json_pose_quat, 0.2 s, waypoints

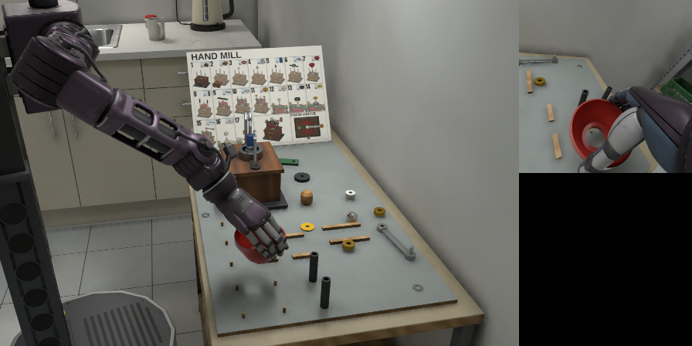R 306 -571 111, 28 13 -95, 41 -91 0, 81, tips 13 -14 102, 18 91 103, 3 90 105, -11 86 102, -23 84 88. Base. Camera -45 -1274 656, 39 79 -46, 90 -45 0
{"arm": {"position": [0.306, -0.571, 0.111], "rotation": [0.034, -0.966, -0.207, -0.152], "gripper": 0.081, "thumb": [0.013, -0.014, 0.102], "index": [0.018, 0.091, 0.103], "middle": [0.003, 0.090, 0.105], "ring": [-0.011, 0.086, 0.102], "little": [-0.023, 0.084, 0.088]}, "base": [0.000, 0.000, 0.000]}

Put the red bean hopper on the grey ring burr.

{"arm": {"position": [0.325, -0.530, 0.203], "rotation": [0.045, -0.949, -0.275, -0.149], "gripper": 0.077, "thumb": [0.012, -0.001, 0.105], "index": [0.017, 0.081, 0.107], "middle": [0.003, 0.085, 0.106], "ring": [-0.010, 0.081, 0.103]}, "base": [0.000, 0.001, -0.001]}
